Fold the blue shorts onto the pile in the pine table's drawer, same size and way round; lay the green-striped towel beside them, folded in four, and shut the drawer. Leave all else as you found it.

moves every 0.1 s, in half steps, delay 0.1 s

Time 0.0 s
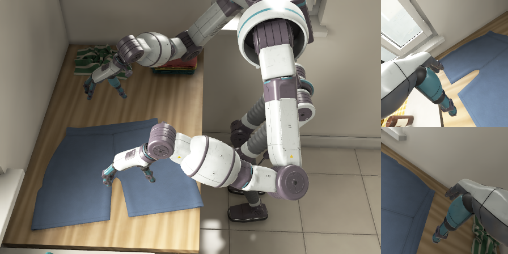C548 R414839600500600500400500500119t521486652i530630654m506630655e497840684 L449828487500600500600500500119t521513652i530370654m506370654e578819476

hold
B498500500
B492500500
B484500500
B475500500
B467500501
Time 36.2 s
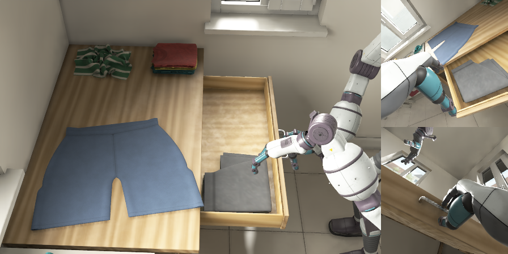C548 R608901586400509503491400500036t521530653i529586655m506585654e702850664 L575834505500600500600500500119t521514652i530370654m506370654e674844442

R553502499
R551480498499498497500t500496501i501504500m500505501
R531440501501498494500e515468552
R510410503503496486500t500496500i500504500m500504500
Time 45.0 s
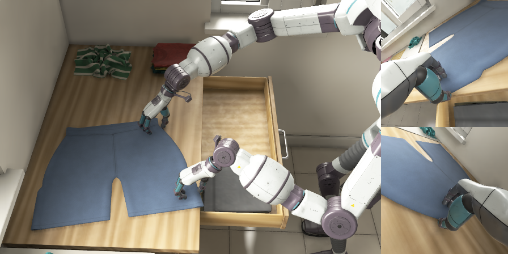C548 R464875588500600500412500453045t521525653i529591655m506590654e578798665 L501875507500600500597500525045t522474653i530409654m506410654e626850461

R500506500t500502500i500499500
R500508500t500507499i500496499m500499500 Lt500491499i500505500m500502500
Rt500502500i500498500 Lt501479496i500513498m500506499
Rt500502500i500496500m500496500 Lt503469491i500520495m500511497
Rt501510499i500492499 Lt502475492i500519495m500511497
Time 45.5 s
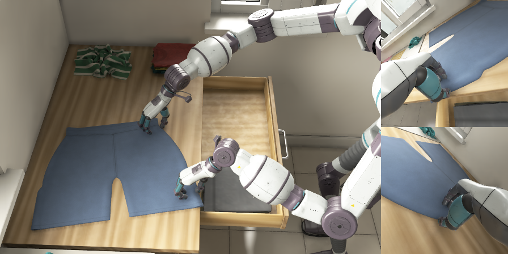C548 R464875587500600500411500453040t521529653i529590654m506589654e578799665 L501875507500600500597500525025t522460651i530417653m506413653e626850461

Rt502523494i500485496m500493498 Lt501489497i500509498m500507499
Rt503528492i500481495m500491497 Lt499504503i500500501m500502501
Rt501518495i500486497 Lt499506503i500499501
Rt500505499i500495500m500495500 Lt499509503i500497501m500498501
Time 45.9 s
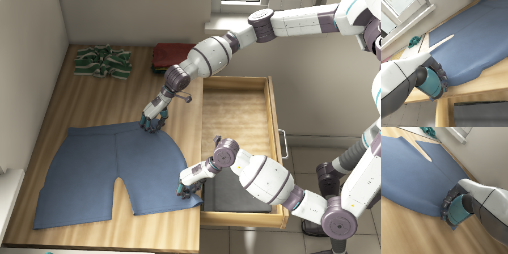C548 R464876587500600500412500453004t524553647i529573651m506581652e578799665 L501875508500600500597500525004t523449648i530427652m506422652e626850461

Rt499497502i500499501m500498501 Lt499513504i500493502m500496502
Rt499495502i500501501m500499501 Lt499515504i500490503m500494503
Rt499494503i500502501m500499501 Lt499512502i500491502
Rt499493503i500503502 Lt499510502i500493502m500495502
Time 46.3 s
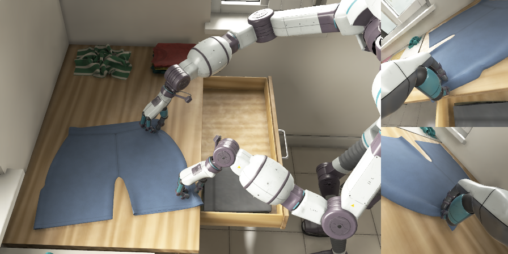C548 R464876588500600500412500453007t523549649i529573652m506579653e578799665 L501875508500600500597500525023t522463653i530420654m506419654e626850461

Rt499494502 Lt500504500i500494501m500496501
Lt500501500i500495501m500496501
Lt500497500i500499501m500500501
Rt500497501i500504501m500500501 Lt500493500i500502500m500501500
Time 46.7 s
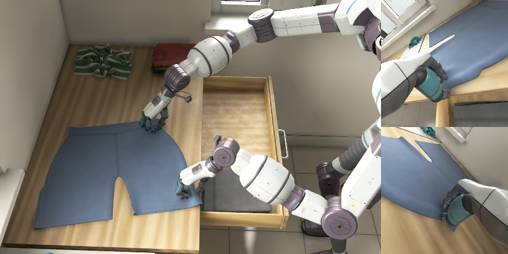C548 R464875588500600500412500453013t522543652i529574653m506579654e578799665 L501875508500600500597500525032t521469653i530416655m506416654e626850461

Rt500494501i500506501m500501501 Lt500499500i500501500
Rt500492501i500508501m500503500 Lt500499500i500501500m500502500
Rm500503500 Lt500501500
Rt499495501i501506501 Lt500501500
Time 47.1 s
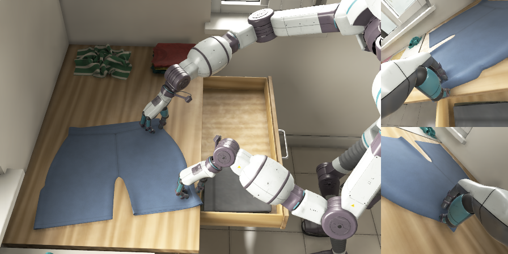C548 R464875588500600500412500453022t522537653i529577654m506580654e578799665 L501875508500600500597500525027t521465653i529418655m506418654e626850461

Rt499499501i501503501m500500501 Lt500499500i500502500m500502500
Rt500503500i500502501m500501501 Lt500498500m500501500
Rt501510498i500497500m500498500 Lt501491498i500506498m500503499
Rt501516496i500492498m500495499 Lt500499500i500501500m499500500
Rt501512497i500493498m500496499 Lt500496499i500503499m500502500
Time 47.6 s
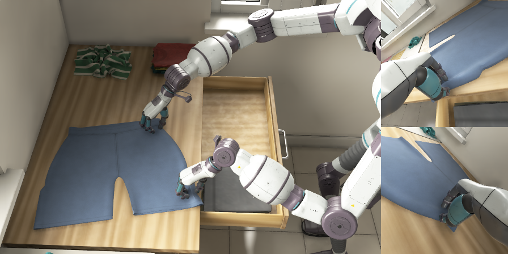C548 R464875588500600500412500453016t522542652i530577654m506580654e578799665 L501875507500600500597500525019t522461652i529422654m506420654e626850461

Rt500503499i500497499 Lt501492498i500506499m500503500
Rt499500500 Lt501486496i500510498m500505499
Rm500498500 Lt502479493i500514496m500507498
Rt500504499i500498500m500497500 Lt502480492i500514495m500508497
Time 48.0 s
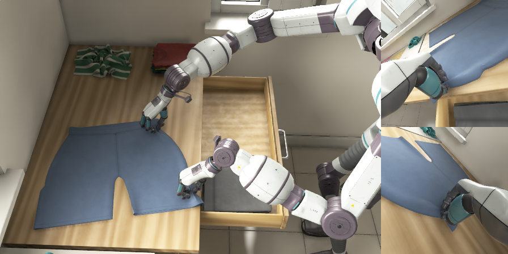C548 R464876587500600500412500453006t522549650i530572652m506578653e578799665 L501875507500600500597500525004t523451650i529429653m506424653e626850461

R500504500500500500500t501513496i500492498m500494499 Lt502483493i500513495
Rt502519492i500487495m500492497 Lt502482493i499514495m501506498
Rt502520492i499486495m500491497 Lt502481493i499515495
Rt502521491i499485494 Lt502480492i499516494m500505499
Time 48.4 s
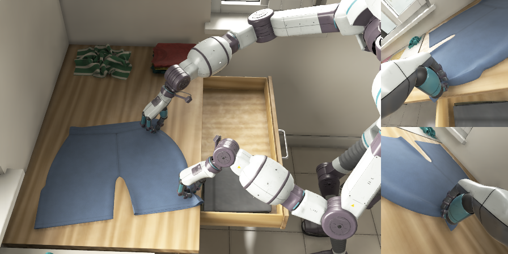C548 R464876587500600500412500453000t523552650i530571652m506573652e578799665 L501875508500600500597500525000t523448649i529429653m506430651e626850461

Ri499484494 L501504498t502479491i500518493m500506498
Rt503522491i500483494m500494498 Lm500506498
R499504502 Lt502478491i500519493
Rt503522490i500482493m500493497
Rt502523490 Lm500506498
Ri499481493m500493498 Lt502477490i498520492
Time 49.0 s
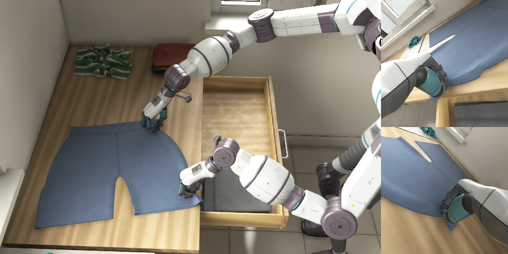C548 R464875588500600500412500453000t523552651i531571653m506570652e578799665 L501875507500600500597500525000t524448651i531430654m506432652e626850461

Lm501506498
Rt502524489 Lt502476490m501506498
Rt502525489i499481492m501493497
Lt502475489i500521491m500507497
hold
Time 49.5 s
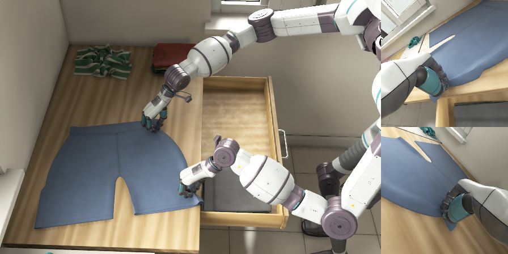C548 R464875588500600500412500453000t523551651i531570654m506569653e578799665 L501875508500600500597500524000t523448651i530430654m506432652e626850461

Lt502475489
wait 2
R504500500 L502500501
R509496500 L504494500
R511490501 L509488500
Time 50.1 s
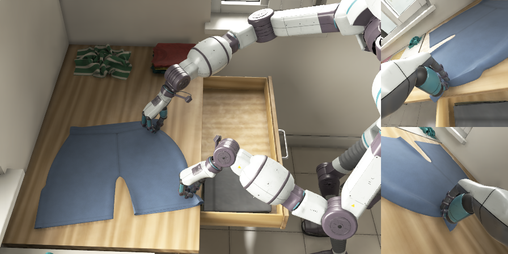C548 R464875588500600500412500453000t523552651i531570654m506569653e578799666 L502875507500600500597500525000t524448651i533431654m506433652e626850461

R512484500t503525489m500493497 L512482500
R514478499 L513476501e500496488
R518474501m500493497 L513472501
R520472502 L516468500
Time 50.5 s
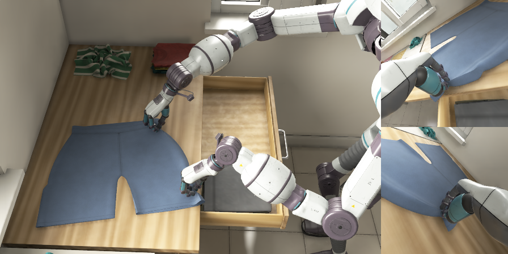C548 R467873588500600500412500453000t522553651i532570654m506569653e579798668 L503871508500600500597500525000t524448651i534431654m506433652e627850460

R521472500i497481492 L516468500
R513482501 L512480500
L504492500
Ri500480492
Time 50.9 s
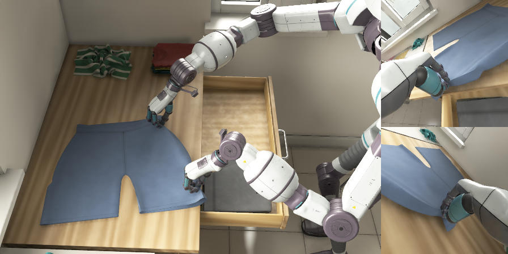C548 R470867588500600500412500453000t520553651i529570654m506569653e581796672 L506865507500600500597500525000t524448651i534431654m506434652e627849459

Rt505525489
R500500500 L500502500
Rm501493497
hold
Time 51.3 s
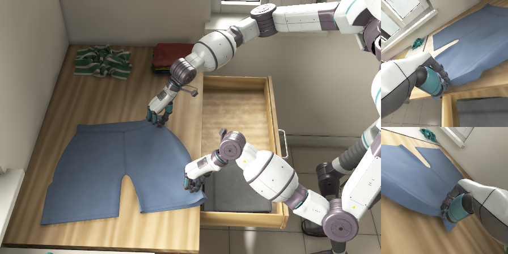C548 R470867588500600500412500453000t520553651i529570654m506568653e581796672 L506865507500600500597500525000t524448651i534431654m506434652e627849459

R502500501 L503502499
Rm500492497
hold
Ri500480491
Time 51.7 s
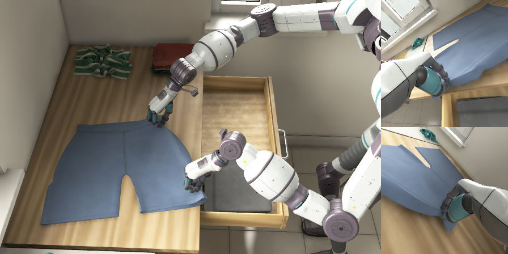C548 R470867588500600500412500453000t521553651i529570654m506568653e581796672 L507866507500600500597500525000t524448651i534431654m506434652e627849459

Rt505526488i500479491
L500500500
Ri497482492
hold
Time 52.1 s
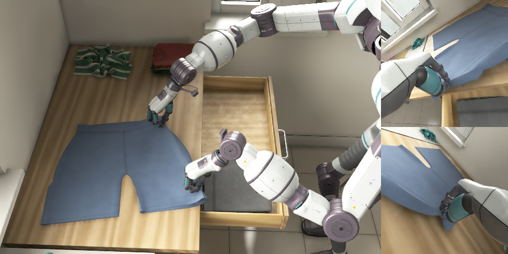C548 R470867588500600500412500453000t521553651i532566653m506568653e581796672 L506866507500600500597500525000t524448651i534431654m506434652e627849459

hold
Ri499482492
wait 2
R512498500 L509496500500502500500
R525498500 L517492498
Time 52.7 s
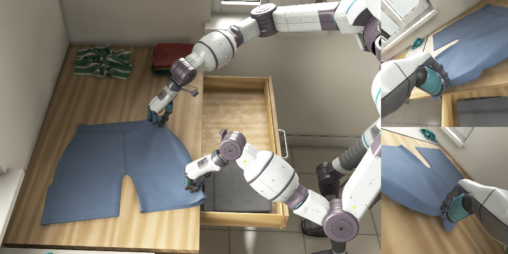C548 R470867588500600500412500453000t520553651i529567654m506568653e581796672 L507865507500600500597500525000t524448651i534431654m506434652e627849459

R537496500499502502500 L525488496500502500500
R541496500499504502500e521498528 L529486498500502500500
R546496500 L531486497500504500500
R549496498500504500500 L531484497
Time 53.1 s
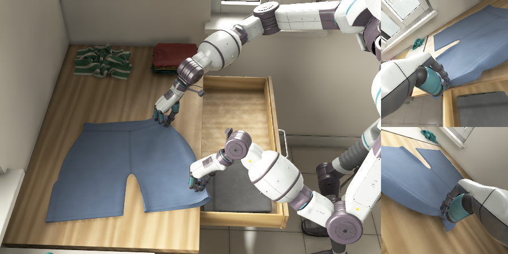C548 R478867588499600500411499455000t520553651i529567654m506568653e585797676 L512863507500600500597500523000t524448651i534431654m506434652e630850457

R554496498499504502500 L535484494498504499500
R557494497499504502500 L539482496
R559494501499504502500 L541478495500504500500
R563492498500504500500 L540478497500504500500
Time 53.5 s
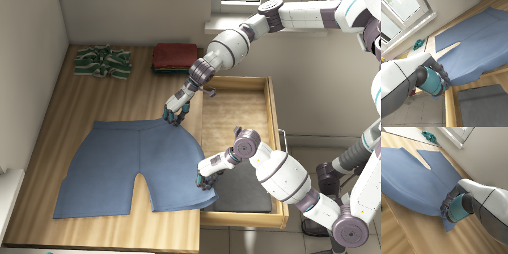C548 R488865587498600499410497457000t520553651i529567654m506568653e591798682 L519860506500600500598500521000t524448651i534431654m506434652e634850454

R565494497500506500500e532500529 L541476495501504498500
R565490497499506502500e532498529 L541476495501504498500
R567490498499506502500 L542476494501504498500
R569490499 L544476495498506499500e519492474
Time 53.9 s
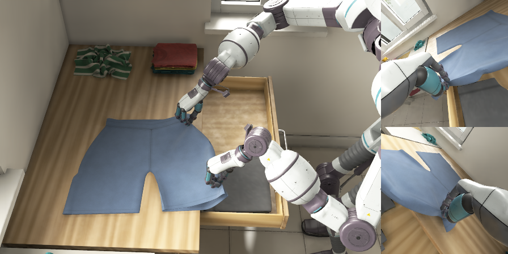C548 R501864587496600499408496461000t520553651i529567654m506568653e598798688 L527855505500600500598500518000t524448651i534431654m506434652e639849450

R567488498500504500500 L544472495e517490473
R567488498499506502500 L542472494500504500500e517492477
R568488496499506502500 L542472494501504498500
R568490496500506500500 L541472495501506498500
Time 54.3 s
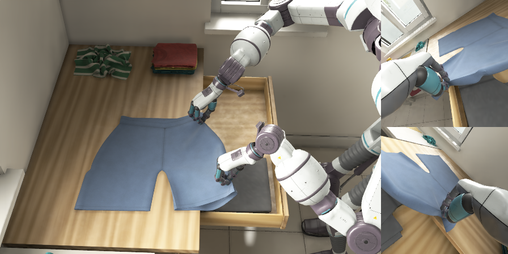C548 R515861587495600498407494465000t520553651i529567654m506568653e605798693 L536850504499600500599501515000t524448651i534431654m506434652e643848445

R563486498500504500500 L540470494
R563488498499504502500 L538472493498504499500
R560486499499504502500e526494519 L535472494498504499500
R558488498500504500500e521494516 L534474496
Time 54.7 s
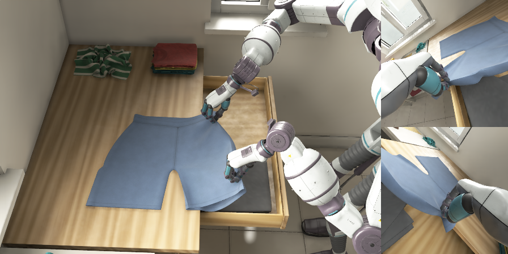C548 R528859586493600498406493468000t520553651i529567654m506568653e611799698 L544844503500600500599501511000t524448651i534431654m506434652e647847442

R552486497500504500500e518494512 L532476495501504498500
R551490498500504500500 L530478496501504498500
R545488497499504502500 L526476494
R542490498500504500500 L525480496500504500500
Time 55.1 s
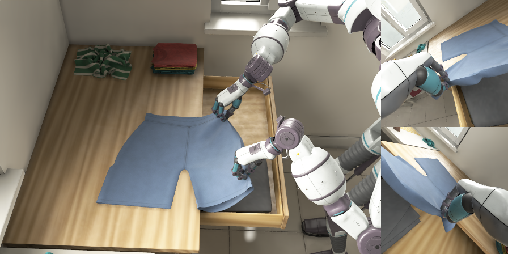C548 R538856586492600498405492470000t520553651i529567654m506568653e616798701 L550839502500600500600500509000t524448651i534431654m506434652e649846439

R537490500500504500500 L520482497
R530490500 L515484497
R517494498 L510490499499500497500
hold
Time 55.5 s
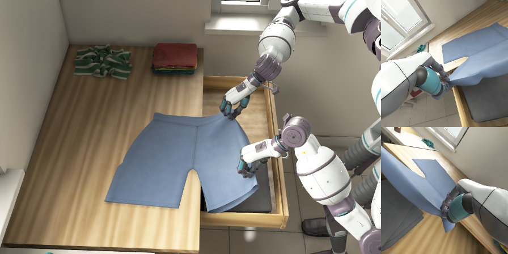C548 R545854586492600498404491472000t520553651i529567654m506568653e619798702 L554836501499600500600501507000t524448651i534431654m506434652e651845437

R500500500
hold
hold
hold
hold
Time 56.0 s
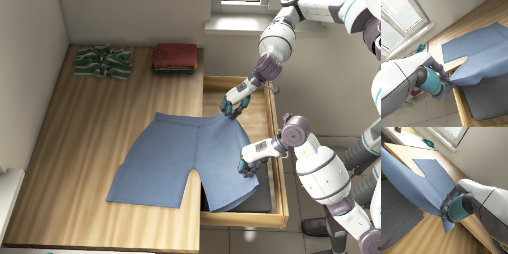C548 R545854586492600498404492472000t520553651i529567654m506568653e619798702 L554835501501600500600499507000t524448651i534431654m506434652e650845437

hold
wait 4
R495492502 L490488501
R487482502 L478478502
R480476503 L471468502
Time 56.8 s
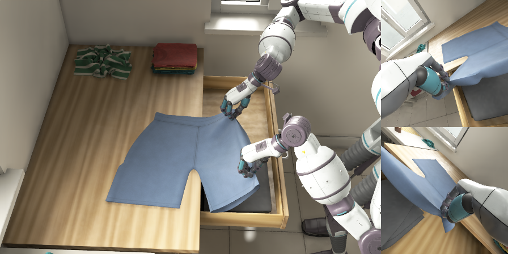C548 R545854586492600498404492472000t520553651i529567654m506568653e619798702 L554835501501600500600499507000t524448651i534431654m506434652e649845437

R477474504 L469468503
R475472504 L466462504
R474468506e483482502 L461460504
R472468505e481480501 L457458504
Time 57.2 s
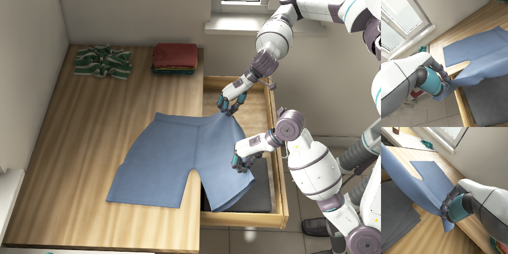C548 R541848586492600498404492472000t520553651i529567654m506568653e617796702 L548828502501600500600499507000t524448651i534431654m506434652e638844440

R468466505 L454458504
R463466505498502499500 L449458506
R462466507499506497500 L446460507500502500500
R459466507500508496500 L440460506500504500500
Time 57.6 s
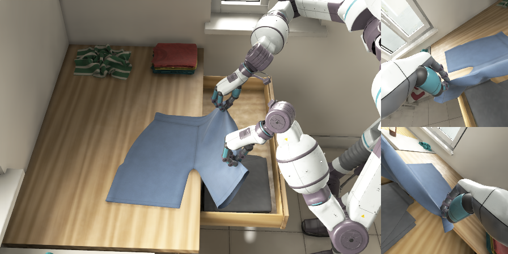C548 R535842587492600497404492473000t520553651i529567654m506568653e613793702 L538820503501600500600499507000t524448651i534431654m506434652e625841443

R455470507499510493500 L434462507501504498500
R450472507500510491500 L430468507501504498500
R445474509500512491500 L424472509501504498500
R442478509500512491500e461488480 L420478508499504497500
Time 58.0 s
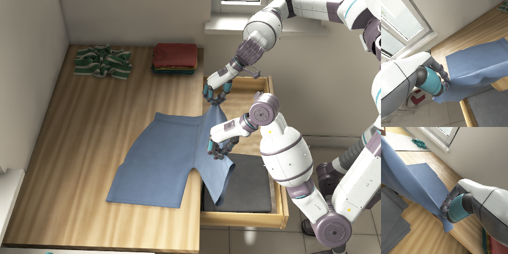C548 R526836589497600498402496479000t520553651i529567654m506568653e607791699 L526812504502600500600498505000t524448651i534431654m506434652e611835447

R443482508500512491500 L417482509499504497500
R442486509500512491500 L416492508501504498500
R441492508499512493500 L414500507501506498500
R440498510499512493500 L414510507501506498500
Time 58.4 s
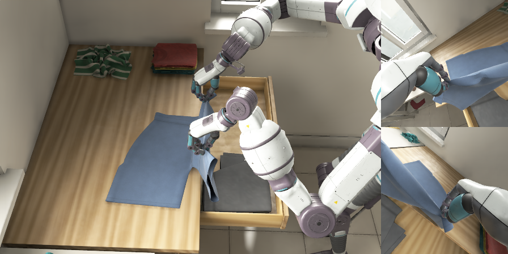C548 R515832590503600498401503487000t520553651i529567654m506568653e599790694 L509809506505600499600495502000t524448651i534431654m506434652e598829452

R441504508500512491500 L416516508501504498500
R444512510500514491500 L420528508501504498500
R445518509500514491500 L420536508500504500500
R446524507500514491500e471502470 L423544508500506500500
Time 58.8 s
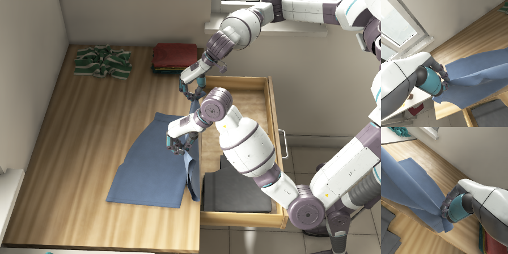C548 R503833592510599497401510495000t520553651i529567654m506568653e592791688 L492812508508600499600492498000t524448651i534431654m506434652e590825457

R447528505500512491500 L424550509500506500500
R449534506500512491500 L425554507500506500500
R451538505500512491500 L428560506501504498500
R453538506499514493500 L431562505501504498500
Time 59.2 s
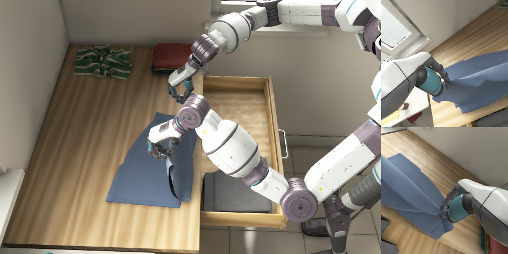C548 R493839593517598496402517504000t520553651i529567654m506568653e586792681 L477821509510599499599490494000t524448651i534431654m506434652e585822462

R453538506499514493500 L433562506500504500500
R456538505499512493500 L435562505500504500500
R457538504500512491500 L438560505500504500500
R459538505502512492500 L441560504500504500500
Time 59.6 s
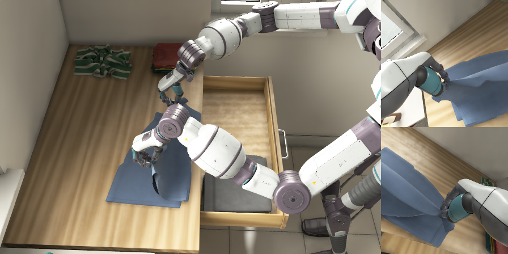C548 R483846594523597493404523513000t520553651i529567654m506568653e582794674 L463833511513599499599487491000t524448651i534431654m506434652e580819467

R461538504501512494500e475502466 L443562505498504499500
R463536505501510494500 L444558506498504499500
R465534506499510493500 L450558504500504500500
R469536503499510493500 L452556503500504500500
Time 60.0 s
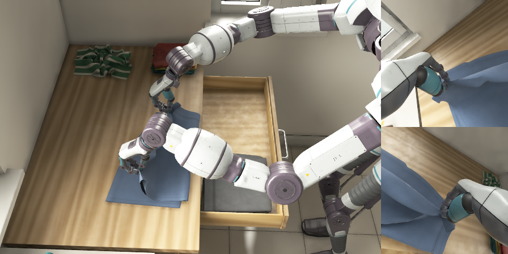C548 R476854595528596492407529521000t520553651i529567654m506568653e577795666 L451845512515599498598485488000t524448651i534431654m506434652e574814474

R470536504501510494500 L457558504500504500500
R473534503501510494500 L459552505500504500500
R475534504500510496500 L464554503500504500500
R477532504500508496500 L469552503500504500500
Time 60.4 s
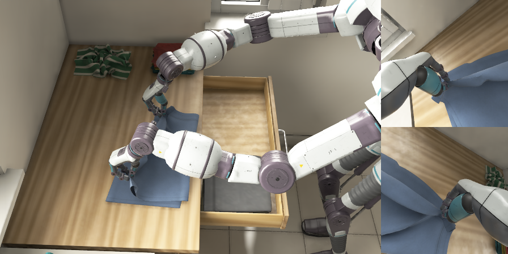C548 R470861595533594489410534527000t520553651i529567654m506568653e573797658 L442856512516599497597483485000t524448651i534431654m506434652e569809481

R480530503500508496500 L471550502
R481528501 L474546502500502500500
R483526502 L476542503
R486524501 L478538502
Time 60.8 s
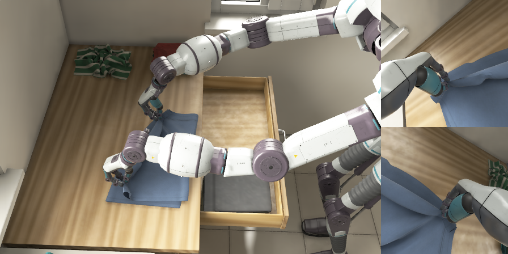C548 R465867596535593487413538531000t520553651i529567654m506568653e570798652 L436865513518598497597482483000t524448651i534431654m506434652e564802488

R489520503 L483532502
R493514501 L488518500
hold
hold
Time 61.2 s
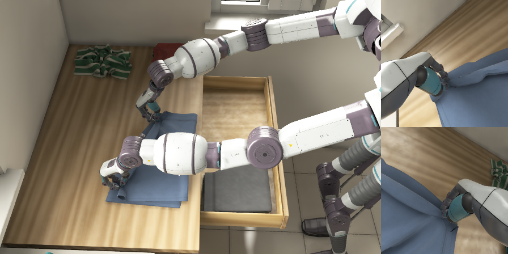C548 R463872596535593487413537531000t520553651i529567654m506568653e569799649 L433872513518598497597482483000t524448651i534431654m506434652e559795494

hold
hold
hold
hold
hold
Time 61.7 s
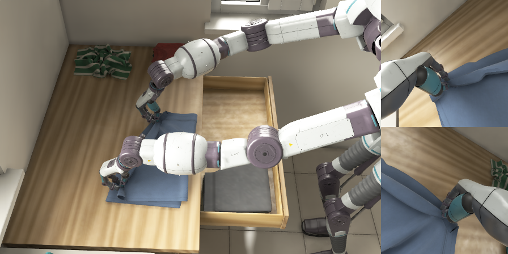C548 R463872596535593487413537531000t520553651i529567654m506568653e569799649 L433872513517598497597483483000t524448651i534431654m506434652e559795494

R499500502 L498500499
hold
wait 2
R500500500501500498500
hold
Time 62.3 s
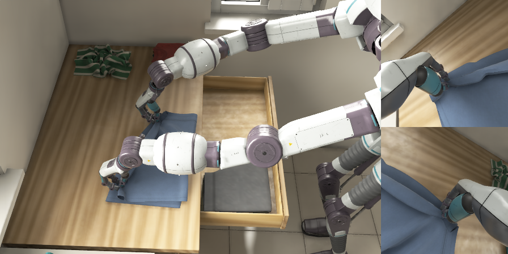C548 R463872596535593487413537531000t520553651i529567654m506568653e569799649 L432872513517598497597483483000t524448651i534431654m506434652e559794495

R498500499 L498500499
R490500501 L486502497
R486500501t505525489 L480500496i495520492
R485498503502500505500t503515494i500489495m500497498 L481496497501500507500t500485493i496513494m500501499
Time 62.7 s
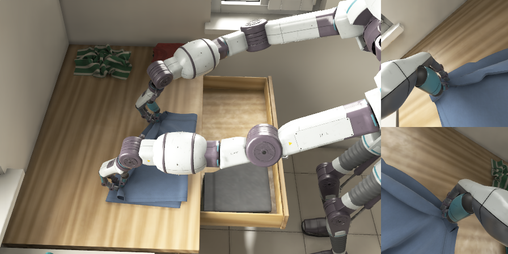C548 R462872596536593488413538531000t520553651i529567654m506568653e569799648 L432872513517598497597483483000t524448651i534431654m506434652e558791496

R491500504503500511500t502495500i500504499m500507500 L491498495500500512500t499504500i498498499m500491502
R495502502505500512500t501481502i500514501m500514501 L499510490501500514500t500518502i500488500m500484502
R490494497503500511500t501478502i500515501m500515501e501496510 L487494491503500515500t500521503i499486501m500485502
R487494499504500509500t500483502m500509501 L487498495502500513500
